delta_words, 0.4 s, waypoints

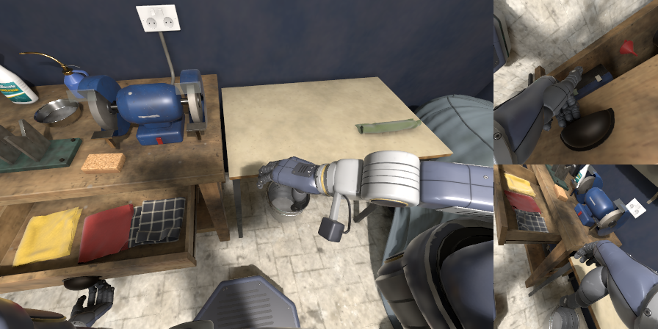R 74 421 225, -14 99 10, -79 -17 58, 80, tips 15 0 125, 21 94 125, 4 94 126, -12 94 122, -28 96 107. L -462 678 84, -23 0 97, 0 -100 0, 0, tips 64 -96 80, 20 -33 103, 6 -35 99, -8 -31 95, -22 -29 72. Base. Head -8 53. Camera 1402, 0 80 60, 100 0 0

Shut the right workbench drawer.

R away 1 tipaway 0 close 1t500500500i500499500m500500500r500500500l500500500 L left 6 up 1 away 43 tipaway 0t500500500i500500500m499496505r500500500l500500500 B500500500
